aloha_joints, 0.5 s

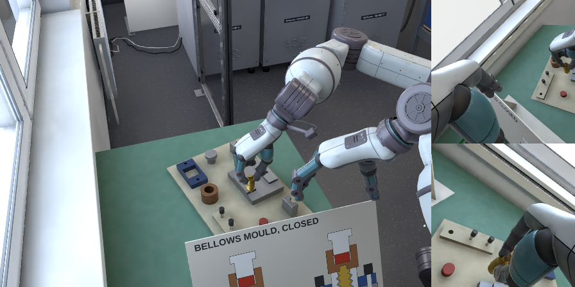R joints 131 33 -82 105 -113 71 -130, 789 40 129, 6 4 -100, 90 43 7, 4, tips 21 40 153, 24 75 154, 9 55 79. L joints 151 64 -70 120 90 -100 55, 602 273 344, 0 0 -100, -100 0 0, 119, tips 21 14 152, 30 -130 154, 6 -130 154. Torso joints 278. Camera 728 901 998, 13 -75 -65, -99 -14 -4
[2.627, 1.123, -1.215, 2.096, 1.566, -1.751, 0.956, 1.00, 0.021, 0.014, 0.152, 0.030, -0.130, 0.154, 0.006, -0.130, 0.154, 2.294, 0.574, -1.432, 1.828, -1.974, 1.245, -2.270, 0.03, 0.021, 0.040, 0.153, 0.024, 0.075, 0.154, 0.009, 0.055, 0.079, 0.278]

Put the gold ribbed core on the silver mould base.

[2.627, 1.123, -1.215, 2.096, 1.566, -1.752, 0.956, 1.00, 0.021, 0.014, 0.152, 0.030, -0.130, 0.154, 0.006, -0.130, 0.154, 2.282, 0.689, -1.457, 1.936, -2.084, 1.366, -2.035, 0.00, 0.024, 0.055, 0.149, 0.026, 0.062, 0.150, 0.009, 0.055, 0.078, 0.278]
